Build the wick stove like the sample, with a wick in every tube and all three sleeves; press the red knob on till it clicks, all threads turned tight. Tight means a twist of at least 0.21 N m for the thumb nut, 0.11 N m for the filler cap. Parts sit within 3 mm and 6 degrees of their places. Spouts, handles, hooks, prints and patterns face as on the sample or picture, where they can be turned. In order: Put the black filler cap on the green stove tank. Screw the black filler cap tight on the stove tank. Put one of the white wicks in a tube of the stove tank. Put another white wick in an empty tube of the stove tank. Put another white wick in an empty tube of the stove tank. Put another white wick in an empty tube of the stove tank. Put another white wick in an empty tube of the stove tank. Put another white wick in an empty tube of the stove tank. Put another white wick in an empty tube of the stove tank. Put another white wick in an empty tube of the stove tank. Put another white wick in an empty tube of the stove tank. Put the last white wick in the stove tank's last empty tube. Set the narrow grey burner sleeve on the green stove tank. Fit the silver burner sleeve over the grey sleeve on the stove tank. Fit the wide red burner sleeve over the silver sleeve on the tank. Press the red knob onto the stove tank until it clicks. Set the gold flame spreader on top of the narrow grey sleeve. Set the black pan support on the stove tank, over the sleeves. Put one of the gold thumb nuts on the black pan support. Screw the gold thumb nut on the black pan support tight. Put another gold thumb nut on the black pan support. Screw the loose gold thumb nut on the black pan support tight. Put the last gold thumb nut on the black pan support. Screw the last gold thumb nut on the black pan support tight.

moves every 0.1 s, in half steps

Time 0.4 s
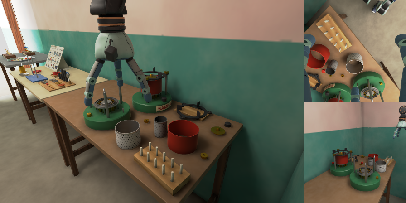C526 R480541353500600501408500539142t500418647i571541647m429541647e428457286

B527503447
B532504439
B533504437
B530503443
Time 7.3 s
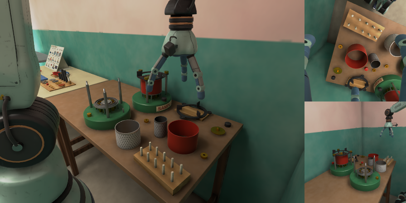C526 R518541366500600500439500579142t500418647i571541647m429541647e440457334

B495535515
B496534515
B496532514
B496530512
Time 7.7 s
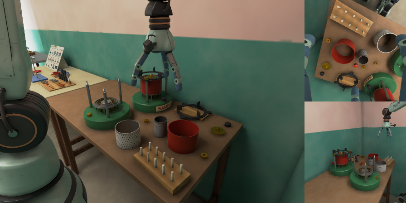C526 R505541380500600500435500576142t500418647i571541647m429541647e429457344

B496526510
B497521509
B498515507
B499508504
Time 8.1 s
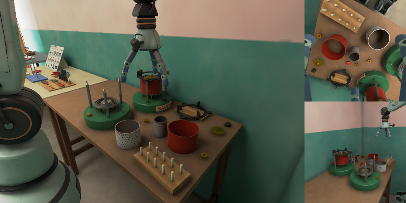C526 R497541389500600500433500574142t500418647i571541647m429541647e422457351

B501502504
B508498513
B519496529
B529494546
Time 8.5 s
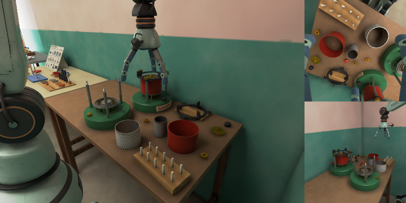C526 R497541394501600500430500571142t500418647i571541647m429541647e424457353

B537493558
B541493564
B542493565
B538494561
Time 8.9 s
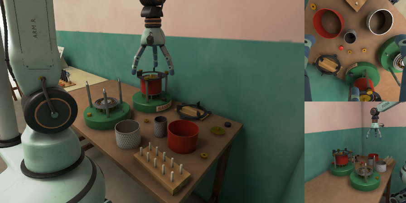C526 R503541417500600500418500557142t500418647i571541647m429541647e438457363

B532495551
B523496538
B512498521
hold
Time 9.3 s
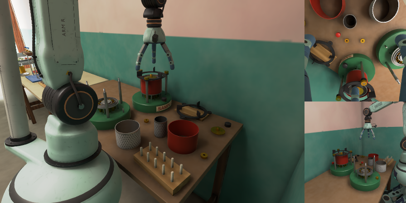C526 R503542433500600500412500547142t500418647i571541647m429541647e445457371

hold
hold
hold
hold
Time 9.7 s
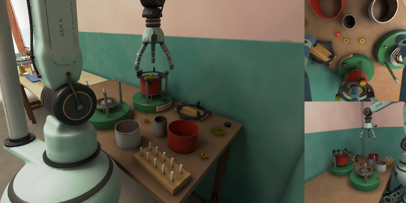C526 R503541432500600500412500547142t500418647i571541647m429541647e445457371

hold
hold
R512508500500502500500t500512500i490494500m510494500
R526516502500506500500
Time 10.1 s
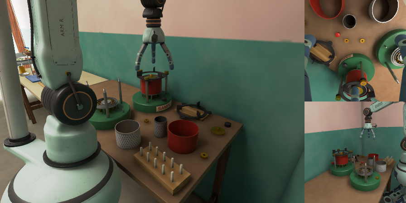C526 R504542432500600500412500548142t500421647i568539647m432539647e445457371

R540526503500508500500t500510499i491495499m509495499
R548532503500510500500t500507499i491495499m509495499
R556538503500512500500t500506500i490495500m510495500
R560540505500512500500t500506500i490494500m510494500
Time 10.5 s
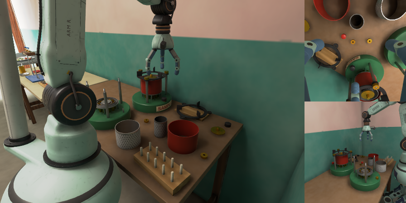C526 R514549433500600500416500554112t500434646i555532646m445532646e452459378

R560540505500512500500t500506500i489494500m511494500
R558540503500512498500t500507500i490494500m510494500
R558540503500512498500t500508500i490494500m510494500
R560538503500512498500t500508500i490494500m510494500
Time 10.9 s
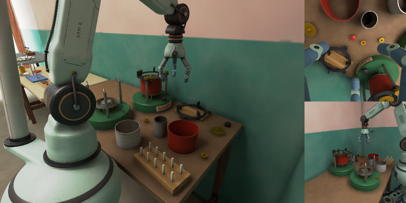C526 R527558434500600500421500562088t500443647i543525647m457525647e462463385

R560540503500512498500t500509500i490494500m510494500
R558540503500514500500t500509500i490494500m510494500
R558538505500514500500t500510500i496497500m504497500
R560538505500512498500t500512500i496497500m504497500
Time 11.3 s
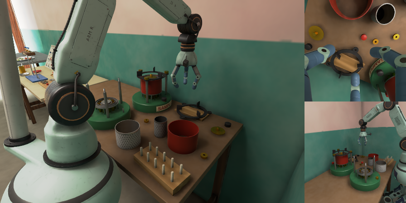C526 R540566435499600500428500569064t500454647i532518647m468518647e474468391

R560540503500512498500t500512500i496498500m504498500
R560540503502512498500t500504499i493496498m507496498
R560540503502512500500t500517494i475486489m525486489
R558540505500512500500t500506499i493496498m507496498
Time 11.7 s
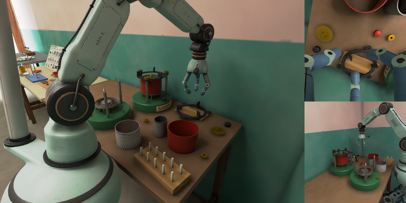C526 R553575435499600500434499575041t500466645i522513644m478513644e485476396

R558538505500512498500t500519495i482490492m518490492
R558538503500512498500t500494503i513508505m487508505
R560540503500512500500i513508505m487508505
R560540503500514500500
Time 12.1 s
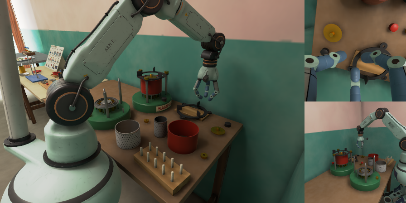C526 R566583436499600500441500581037t500471645i522513645m478513645e496485399

R560540505500514498500i507504502m493504502
R558540505500512498500
R558540503502512498500
R560540503502512498500
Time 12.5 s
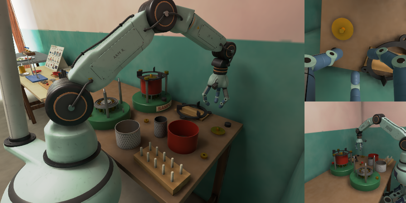C526 R579592437499600500450500586050t500467646i528516646m472516646e507497401

R560538503500512500500
R560540505500512500500
R560542505500512498500
R556544503500512498500
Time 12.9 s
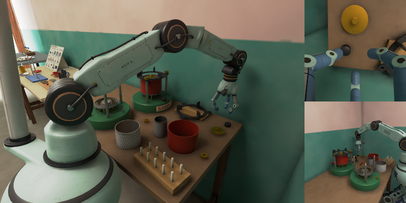C526 R590600438499600500457500590050t500467646i528516646m472516646e517514403

R544548501500512498500
R530550501500512498500
R516542502500510500500
R504532502
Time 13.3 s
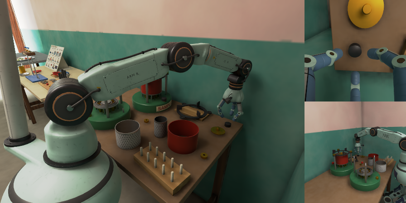C526 R599610438499600499465500594050t500467646i528516646m472516646e522530403

R500516502502502498500
hold
hold
hold
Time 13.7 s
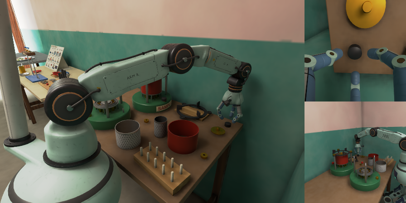C526 R599613438500600500467500594050t500467646i528516646m472516647e522530403

R500510498t500504500i496498500m504498500
R500518498498500500500
R500524498t500504500i496497500m504497500
R500526500t500504500i496497500m504497500
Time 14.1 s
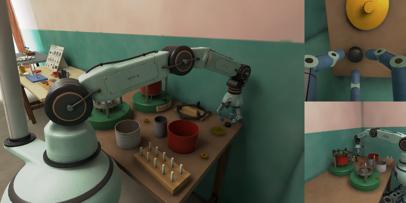C526 R599616438500600499467501594042t500471646i525515647m475515647e522532403

R500528500t500504500i496497500m504497500
R500526500t500504500i496498500m504498500
R500516500t500504500i496498500m504498500
Rt500504500i496498500m504498500
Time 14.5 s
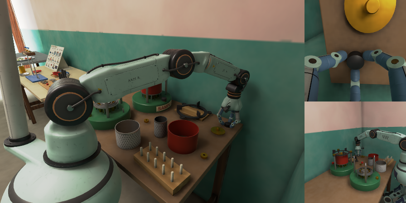C526 R599621438500600499467501594032t500476646i521512647m479512647e523535403

Rt500504500i496498500m504498500
Rt500499500i499500500m501500500
Rt500507497i489494495m511494495
R500496500t500515493i480488488m520488488
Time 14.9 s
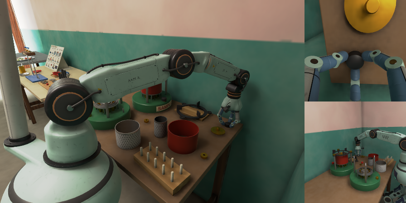C526 R599621438500600499467501594027t500478646i519510647m481510647e523535403

R500474500500502500500t500521490i473485483m527485483
R494450500500504500500i474486484m525486484
R468442501500506500500
R440444503500508500500
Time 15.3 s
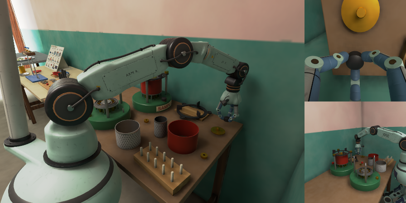C526 R594611438500600500470500595026t500479646i518510646m482510646e520525403

R414452503500510500500
R400462502500510500500
R394466502500510502500
R394466502498512502500
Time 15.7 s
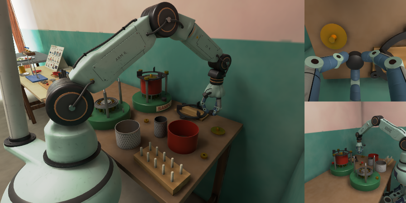C526 R576604439501600500477500597026t500479646i518510646m482510646e507500404

R396466502498510502500
R394466502500510502500
R392466502500510502500
R394466502498510502500
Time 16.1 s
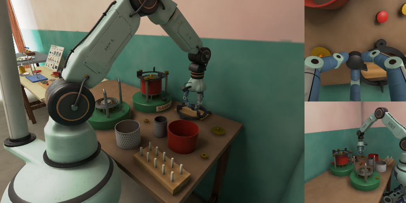C526 R550595439501600500485500599025t500479646i518510646m482510646e492483402

R396466502498510502500
R396466504500510502500
R396466504500510502500
R396466504498510502500
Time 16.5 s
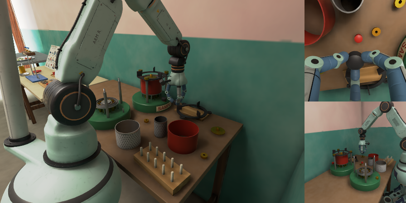C526 R527588440501600500493500600025t500479646i518510646m482510646e476472398

R396468504498510502500
R398468504500510502500
R398466502500510502500
R396466502500510502500
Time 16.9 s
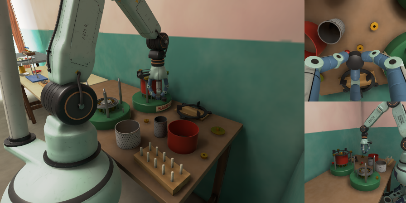C526 R508581440501600500500500600025t500479646i518510646m482510646e462464390

R396466504500510502500
R398466506498510504500t500520490m524485485
R398466506498510504500
R396466506500510502500
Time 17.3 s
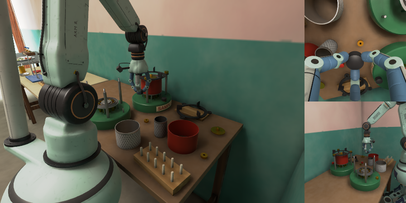C526 R482573441501600500508500600025t500479646i518510646m482510646e451459380

R396466504500510502500
R396466504500510502500
R396464504500510502500
R396464506500510502500
